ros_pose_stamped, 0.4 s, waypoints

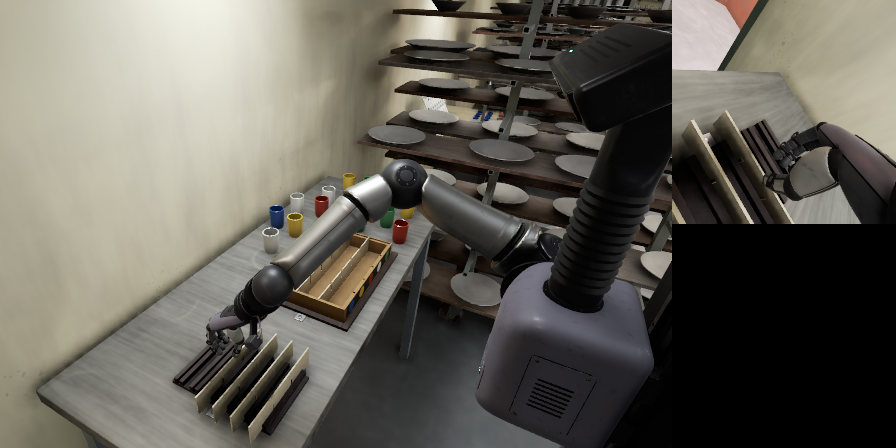R 570 97 84, 1 0 -100, 97 23 1, 18, tips 13 24 105, 18 54 105, 4 54 105, -11 54 102. Base. Camera 150 493 696, 38 -77 -50, -89 -46 4
pose: {position: {x: 0.5696, y: 0.0973, z: 0.0842}, orientation: {x: 0.621, y: 0.783, z: 0.002, w: 0.002}}
gripper: {position: 0.0177}
thumb: {thumb_x: 0.0126, thumb_y: 0.0241, thumb_z: 0.1047}
index: {index_x: 0.0175, index_y: 0.0542, index_z: 0.1052}
middle: {middle_x: 0.0039, middle_y: 0.0544, middle_z: 0.1047}
ring: {ring_x: -0.0106, ring_y: 0.0544, ring_z: 0.1022}
base: {forward: 0.0000, left: 0.0000, turn_left: 0.000}

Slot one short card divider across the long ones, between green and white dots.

pose: {position: {x: 0.5686, y: 0.0979, z: 0.0438}, orientation: {x: 0.618, y: 0.786, z: -0.002, w: -0.003}}
thumb: {thumb_x: 0.0126, thumb_y: 0.0246, thumb_z: 0.1043}
index: {index_x: 0.0175, index_y: 0.0540, index_z: 0.1051}
middle: {middle_x: 0.0039, middle_y: 0.0539, middle_z: 0.1042}
ring: {ring_x: -0.0105, ring_y: 0.0542, ring_z: 0.1023}
base: {forward: -0.0001, left: -0.0002, turn_left: 0.000}
